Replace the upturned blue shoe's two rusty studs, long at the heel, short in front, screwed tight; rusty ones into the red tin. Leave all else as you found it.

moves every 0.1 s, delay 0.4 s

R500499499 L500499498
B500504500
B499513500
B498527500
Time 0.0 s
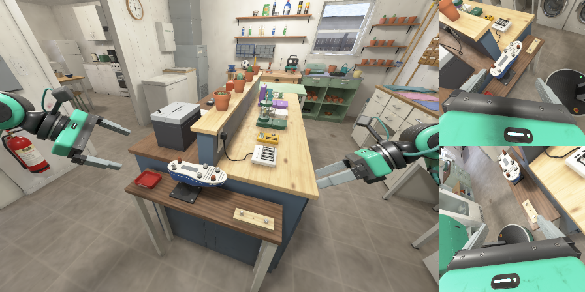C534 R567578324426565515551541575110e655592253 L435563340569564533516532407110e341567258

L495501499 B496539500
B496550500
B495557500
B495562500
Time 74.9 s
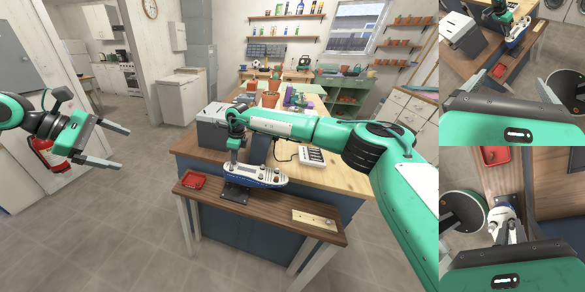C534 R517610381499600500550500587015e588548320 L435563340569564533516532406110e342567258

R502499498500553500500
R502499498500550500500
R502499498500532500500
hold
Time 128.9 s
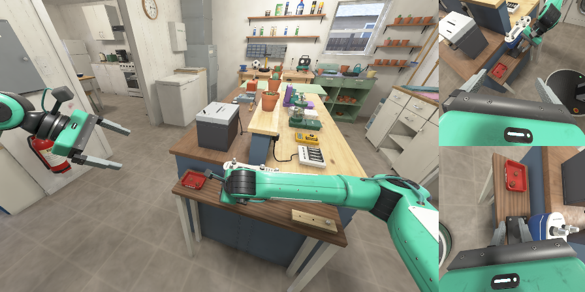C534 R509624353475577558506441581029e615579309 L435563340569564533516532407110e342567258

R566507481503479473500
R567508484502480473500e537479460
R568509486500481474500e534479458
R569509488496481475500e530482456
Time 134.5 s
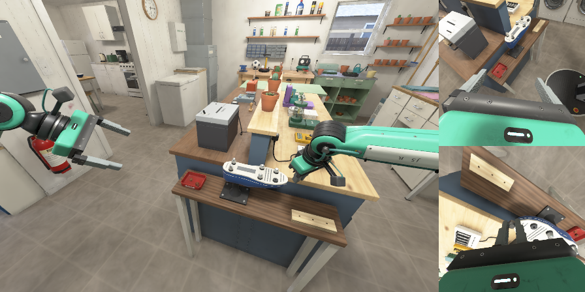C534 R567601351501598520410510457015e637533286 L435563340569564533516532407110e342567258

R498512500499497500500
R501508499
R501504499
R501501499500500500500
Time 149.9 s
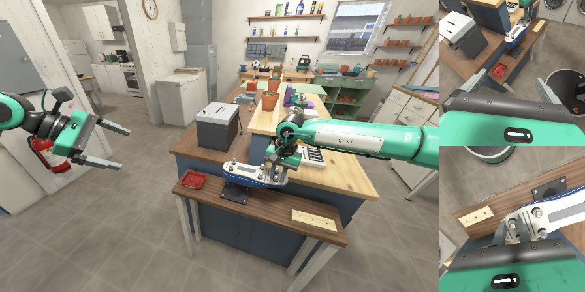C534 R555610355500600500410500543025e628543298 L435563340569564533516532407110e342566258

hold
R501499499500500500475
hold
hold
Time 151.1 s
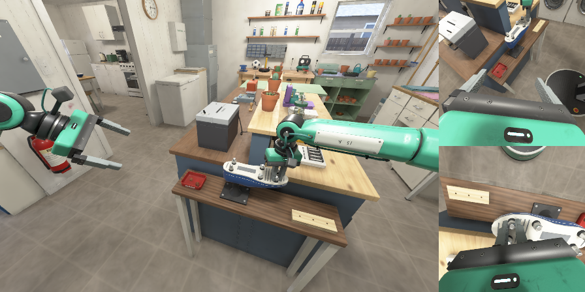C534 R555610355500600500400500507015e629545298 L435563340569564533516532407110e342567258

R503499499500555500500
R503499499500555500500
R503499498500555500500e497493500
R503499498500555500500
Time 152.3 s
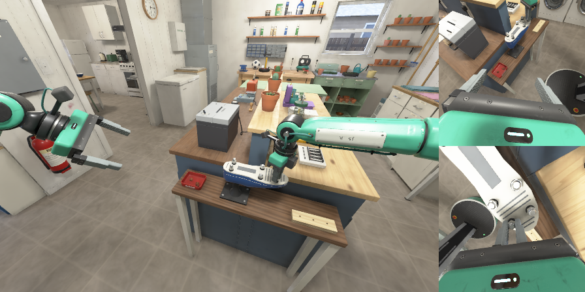C534 R555610355499600501585500553015e627536297 L435563340569564533516532407110e342567258

R502499497499556500500
R502499497500555500500
R502499498500555500500
R502499498499555500500e493490501
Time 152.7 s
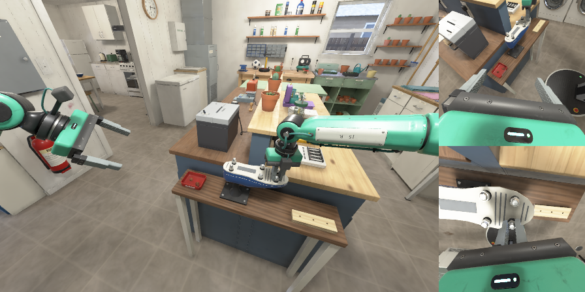C534 R555610355500600501597501475015e625531297 L435563340569564533516532406110e342567257

R502499498500554500500
R501499498500554500500
R501499498500555501500e491487500
R501499498500551501500
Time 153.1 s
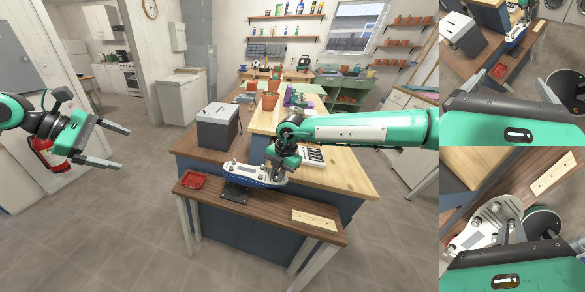C534 R555610355500600500549500413015e623527297 L435563340569564533516532407110e342567258

R501499499500532500500
R501499499500512500500
hold
hold
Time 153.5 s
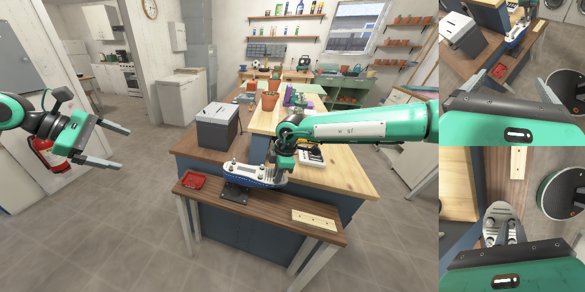C534 R555610355500600500482500402015e620523296 L435563340569564533516532407110e342567258

R501499499500500500510
hold
hold
hold
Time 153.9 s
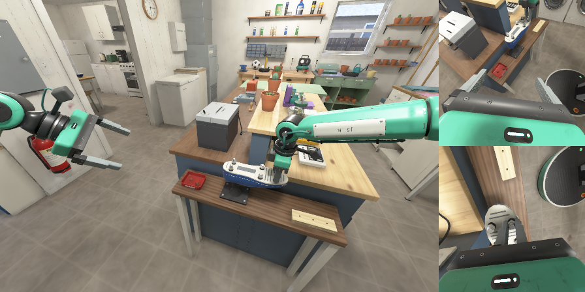C534 R555610355500600500463500407015e619521296 L435563340569564533516532407110e342567258

R501499499500496500500
R501499499500477500500
R501499499500458500500
R501500498500448500500
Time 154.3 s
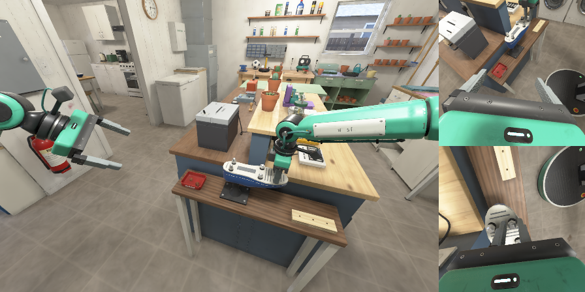C534 R555610355500600500463500407025e619521296 L435563340569564533516532407110e342567258

R501500498500446500500
R501499499500446500500e505510501
R501499499500446500500
R501499499500446500500
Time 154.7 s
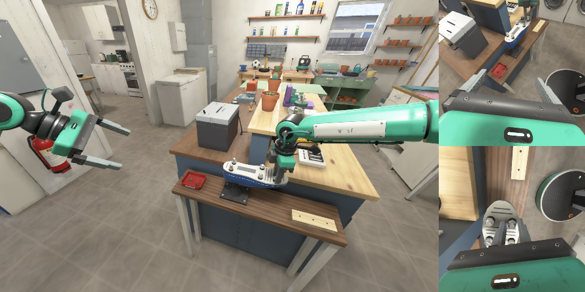C534 R555610355500600500514500401025e622525297 L435563340569564533516532407110e342567258

R501500499500446500500
R501500499501446500500e503508501
R501500498501446500500
R500499498500446500500
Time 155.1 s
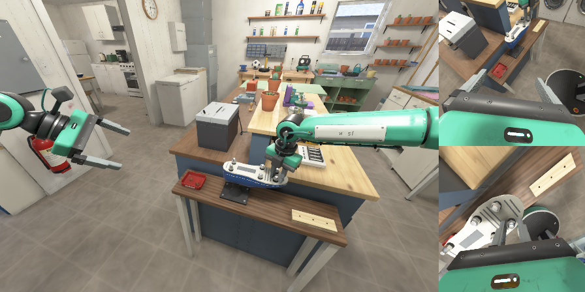C534 R555610355500600500581500442025e624530297 L435563340569564533516532407110e342567258

R500499499500446500500
R501499500500446500500
R501499499500446500500e501507502
R501500498500446500500
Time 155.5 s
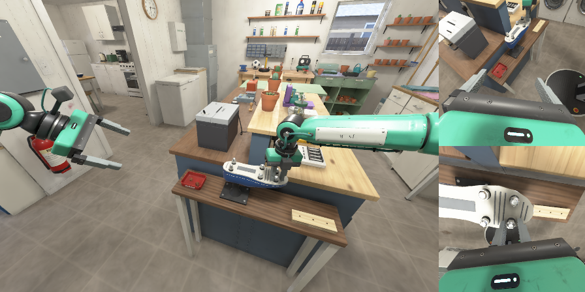C534 R555610355500600500598500518025e626534297 L435562340569564533516532407110e342567258

R501499498500446500500
R501500499500446500500e500507502
R501500499500445500500
R500499499500445500500
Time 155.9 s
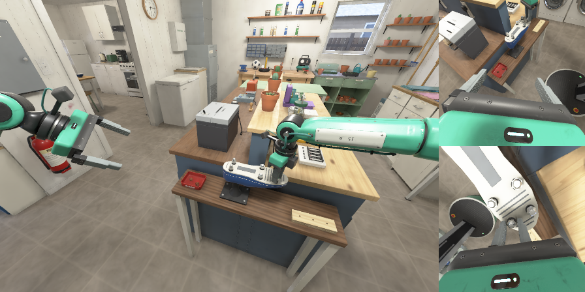C534 R555610355500600500555500583025e627537297 L435563340569564533516532407110e342566257

R501499499500446500500
R501499499500446500500e500506502
R501500499500446500500
R500499499500446500500
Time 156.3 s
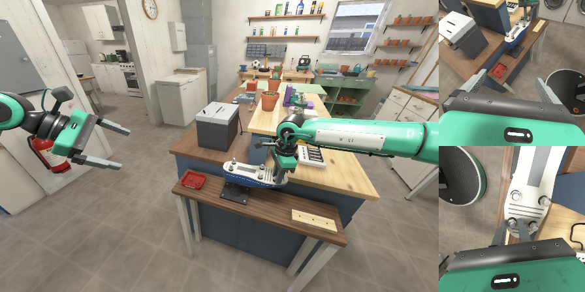C534 R555610355500600500487500599025e627539298 L435563340569564533516532407110e342567258

R501500498500446500500e499506502
R501500499500446500500
R501499499500449500500
R501499499500468500500
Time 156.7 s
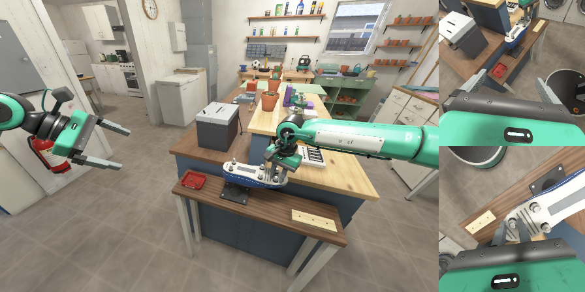C534 R555610355500600500414500552025e628544298 L435563340569564533516532407110e342566258

R501499499500488500500
hold
R501499498500500500475
hold
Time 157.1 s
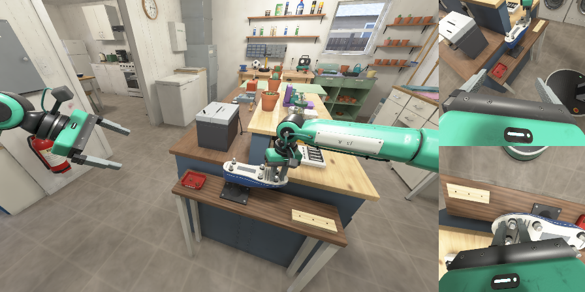C534 R555610355500600500401500487025e629545298 L435562340569564533516532407110e342567258

hold
hold
R502500499500504500500
R502500499500523500500e498496501
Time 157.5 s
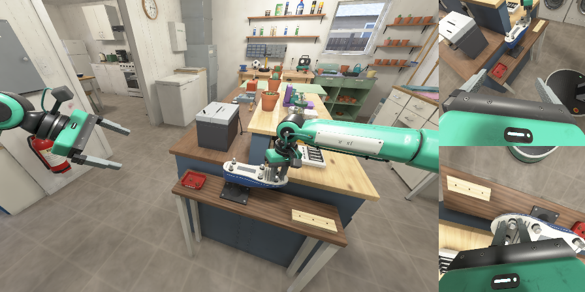C534 R555610355500600500401500485015e629546298 L435563340569564533516532407110e342567258

R502500499500543500500
R502500499500553499500
R502500499500555499500e497494501
R503500499500555500500
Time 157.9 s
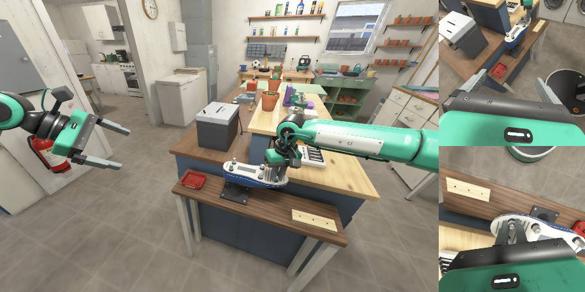C534 R555610355500600500400500498015e629545298 L435563340569564533516532407110e342567258

R503499499500555500500
R503499499500555500500e497492500
R503499499500555500500
R503499499500555499500
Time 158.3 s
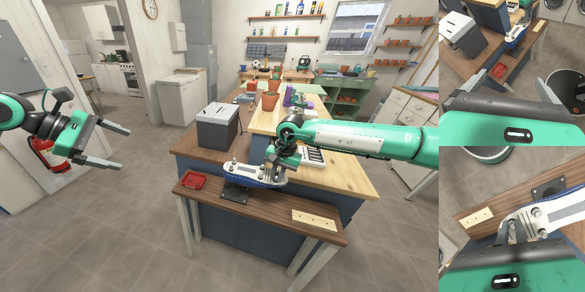C534 R555610355500600500428500569015e628543298 L435563340569564533516532407110e342567258

R503499498500555500500
R503499498500555500500e497492500
R504499498499555499500
R503499498499555499500
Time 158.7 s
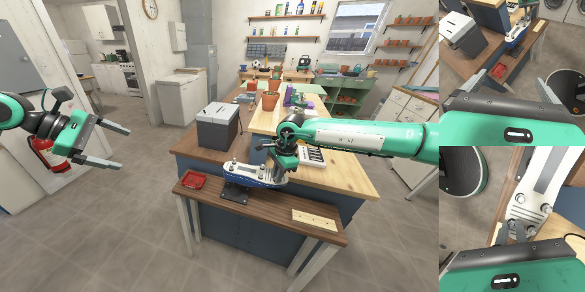C534 R555610355499600500490500600015e628540298 L435563340569564533516532406110e342567258

R503499497499555500500e496491500
R503499497500556500500
R503499497499556500500
R503499497499555500500
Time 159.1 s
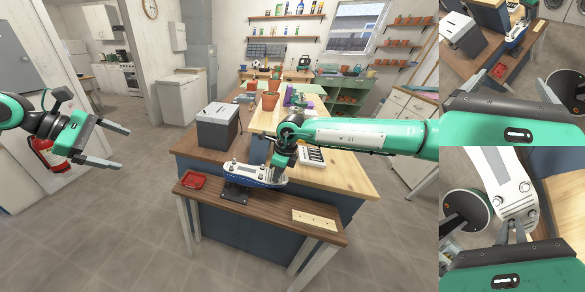C534 R555610355499600500565500576015e627537297 L435563340569564533516532407110e342567258

R502499497499555500500e494490501
R502499497499555500500
R502499497499555500500
R502499497499555500500
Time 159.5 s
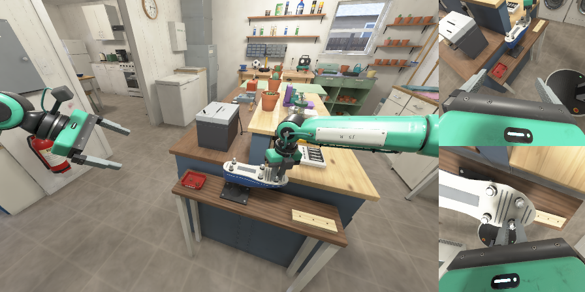C534 R555610355499600501600501495015e626533297 L435562340569564533516532406110e342567258

R501499497499555500500e493489501
R501499497500555501500
R501499498500555501500
R501499498499555501500e491488500
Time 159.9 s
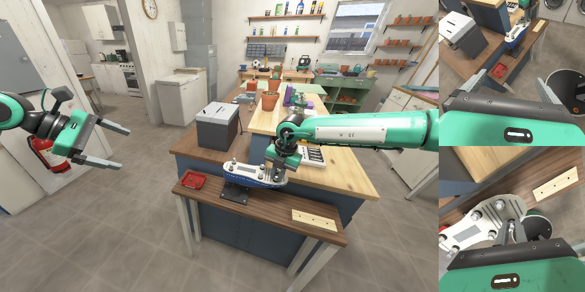C534 R555610355500600501573500432015e624530297 L435563340569564533516532407110e342567258

R501499498500551500500
R501499499500532500500
hold
hold
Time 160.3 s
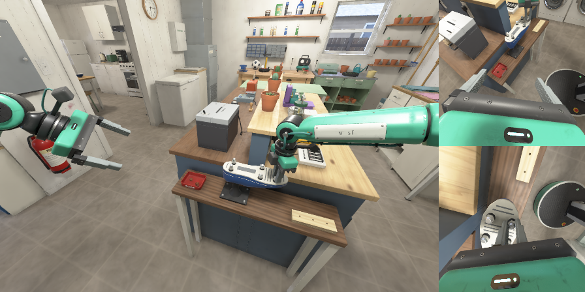C534 R555610355500600500491500400015e621524296 L435563340569564533516532407110e342567258

R501499499500500500500
hold
R501499499500500500510
hold
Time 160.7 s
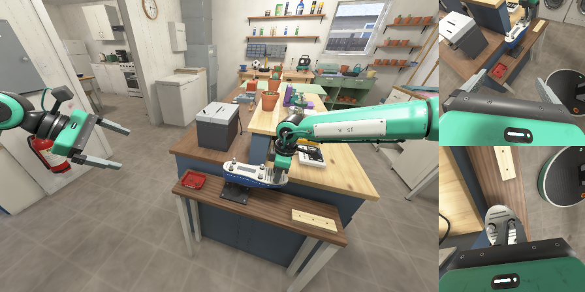C534 R555610355500600500463500407015e619521296 L435562340569564533516532407110e342567258

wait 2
R500499499500496500500
R500499499500477500500
R501500499500456500500
R502500498500446500500
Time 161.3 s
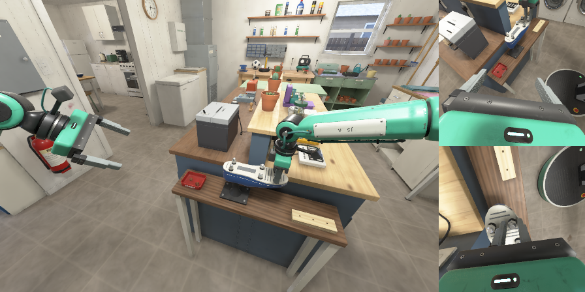C534 R555610355500600500463500407025e619521296 L435562340569564533516532407110e342567258

R501500498500444500500
R501499499500443500500e505511502
R501499499500443500500
R501499499500444500500
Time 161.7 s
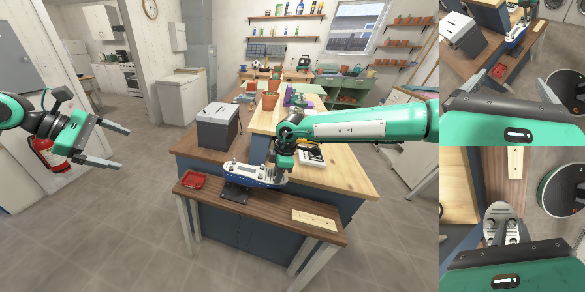C534 R555610355500600500506500400025e622526296 L435562340569564533516532407110e342567258

R501500499500444500500
R501500499500443500500e503509501
R500500499501444500500
R500499498500444500500
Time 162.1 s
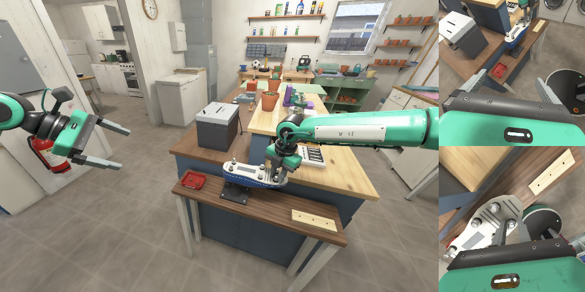C534 R555610355500600500578500438025e624531297 L435563340569564533516532407110e342567258

R501499498500444500500
R501499499500443500500e503509501
R501500499500444500500
R501499499500444500500e501508502
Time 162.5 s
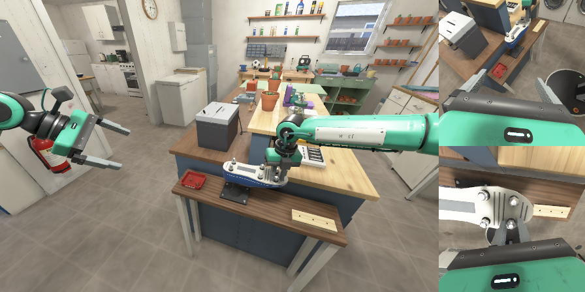C534 R555610355500600500599500516025e626535297 L435562340569564533516532407110e342567258

R501499499500443500500
R501500499500443500500e500506502
R500500499500444500500
R500499499500444500500
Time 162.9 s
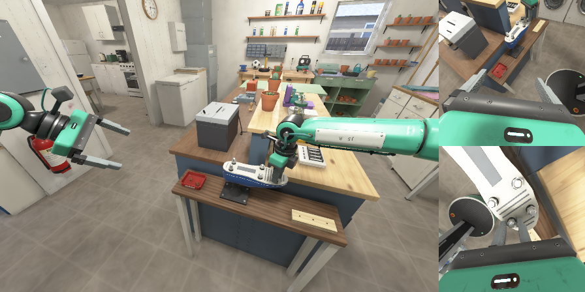C534 R555610355500600500554500584025e627538298 L435563340569564533516532407110e342567258

R501499498500448500500
R501499499500467500500
R501499499
R501499499500498500500
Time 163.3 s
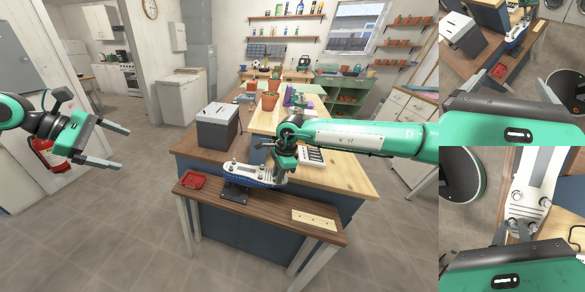C534 R555610355500600500473500596025e628541298 L435563340569564533516532407110e342567258

R501500499500500500475
hold
hold
hold
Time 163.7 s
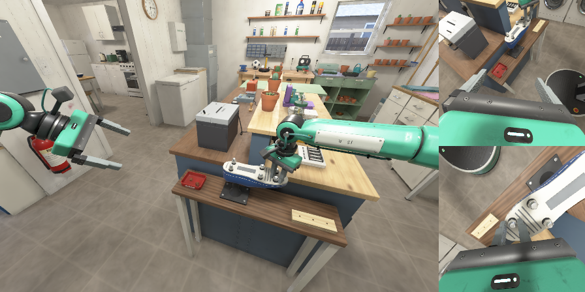C534 R555610355500600500438500578025e628543298 L435563340569564533516532407110e342567258

R501500497499504500500
R501500497499522500500e497495501
R501500498499541500500
R501500498500550500500
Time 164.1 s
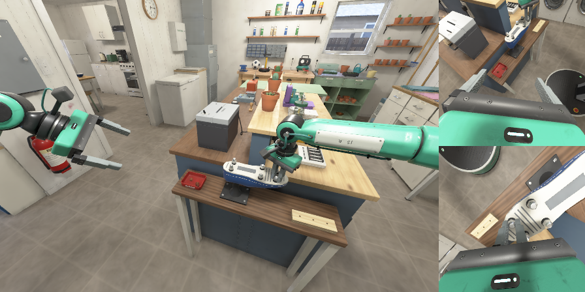C534 R555610355500600500438500578015e628543298 L435563340569564533516532407110e342567258

R501500498500553500500
R501500498500553501500e497492500
R501500498500553500500
R501500498500552500500
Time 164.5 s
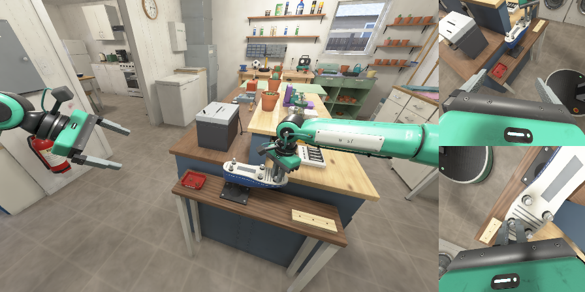C534 R555610355500600500474500596015e628541298 L435563340569564533516532407110e342567258

R502500498500552500500
R502500498500552500500e497493500
R502499499500552500500
R502499499500552500500
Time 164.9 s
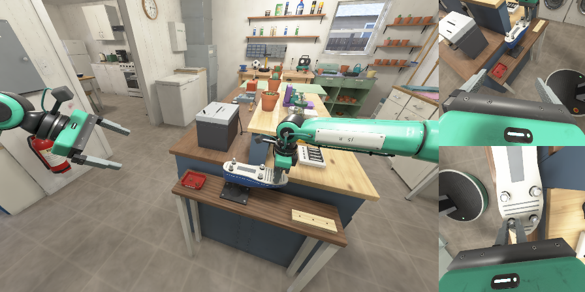C534 R555610355500600500549500587015e627538297 L435563340569564533516532407110e342567258

R502499499500553500500e496491500
R502499499500553500500
R502499499500552500500
R502499499500552500500e495491500
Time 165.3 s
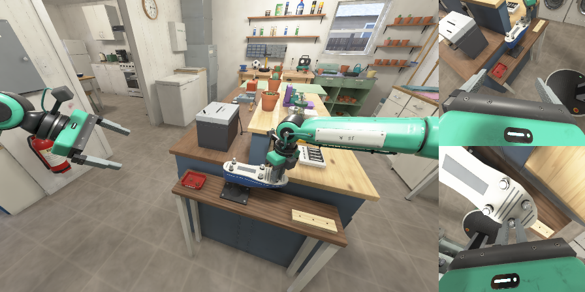C534 R555610355500600500596500528015e626535297 L435562340569564533516532407110e342567258

R502499499500552500500
R502499499500553500500
R503499499500553500500e494489500
R503499499500553500500
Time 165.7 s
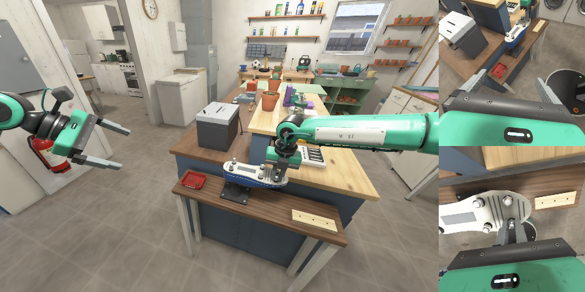C534 R555610355500600500588500453015e624531297 L435563340569564533516532407110e342567258

R503499499500549500500
R503499499500531500500
hold
hold
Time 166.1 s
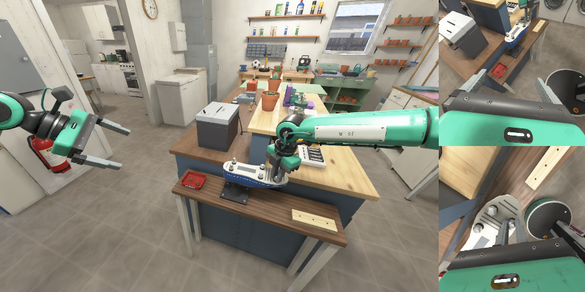C534 R555610355500600500530500404015e622526297 L435563340569564533516532407110e342567258

hold
R502499498501502500513
hold
hold
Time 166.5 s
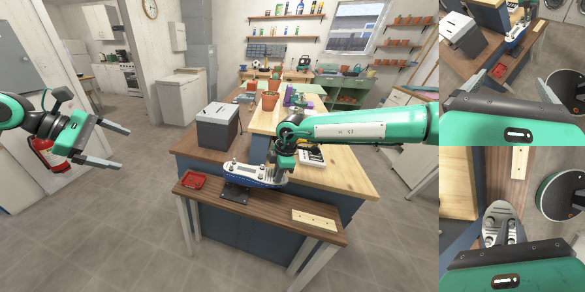C534 R555610355500600500494500400015e621525296 L435563340569564533516532407110e342567258

hold
hold
hold
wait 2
R500494500
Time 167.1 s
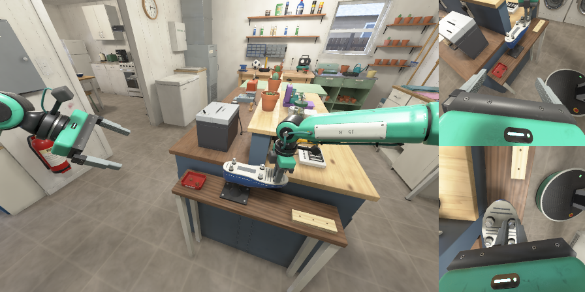C534 R555610355500600500494500400015e622525296 L435563340569564533516532406110e342567258

R500484499501498500500
R501478498508495500500
R502478497519491500500
R502480495528488499540
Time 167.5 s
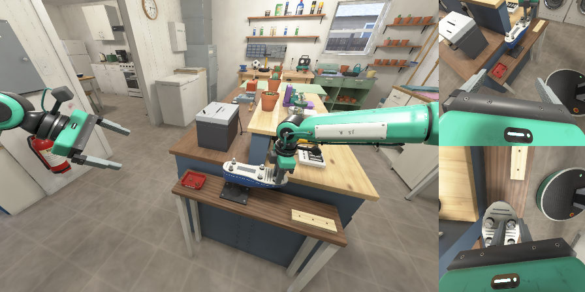C534 R555610355500600500493500400028e622524296 L435563340569564533516532407110e342567258

R502482493533486497540
R501481490532483495540e525505475
R500478488527479491540e529519480
R501476486518477487533e521512482
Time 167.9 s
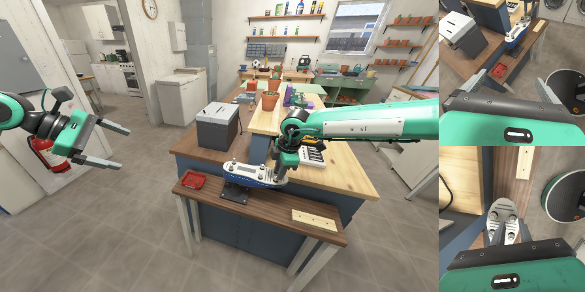C534 R556602355499598519502519402028e627519287 L435563340569564533516532406110e342567258

R502474484508476484500e510494482
R501474484502479485500e504486483
R501478487500485489500e501487487
R501484491500491493500
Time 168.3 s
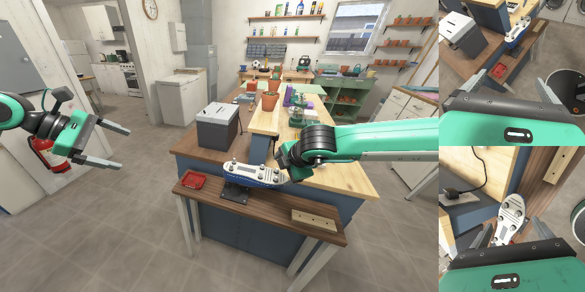C534 R556595351497583555526554420098e636521280 L435563340569564533516532407110e342567258

R501490495500495496500
R501494497500497498500
hold
hold
